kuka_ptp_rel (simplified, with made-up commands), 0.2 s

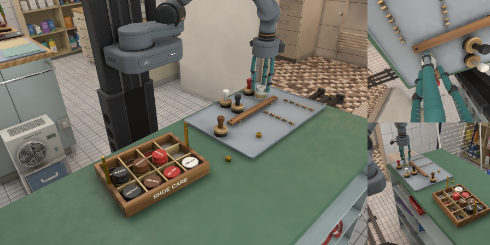R joints -72 41 44 100 -10 42 -4, 444 348 68, -1 0 -100, 39 -92 -1, 54. Torso joints 821. Base. Camera 1102 -609 602, -66 53 -53, 65 76 -5

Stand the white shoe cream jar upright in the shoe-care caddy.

PTP_REL {A1 0.06, A2 -0.09, A3 0.70, A4 -0.21, A5 0.12, A6 -0.50, A7 0.17}
GRIP(39.9)
